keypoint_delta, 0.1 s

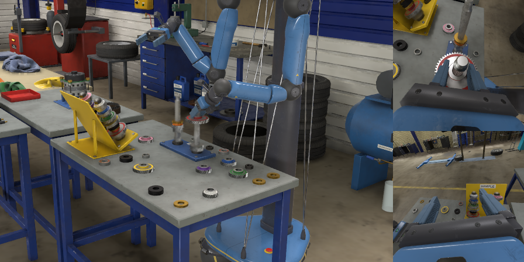R -229 322 2423, -54 31 -78, -82 0 57, 94. L 11 614 2240, -46 67 58, 79 0 62, 43. Base. Camera 815, 0 30 95, 100 -1 0

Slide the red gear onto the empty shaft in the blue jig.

R501500500 L501543500492500494508501506 B500500500
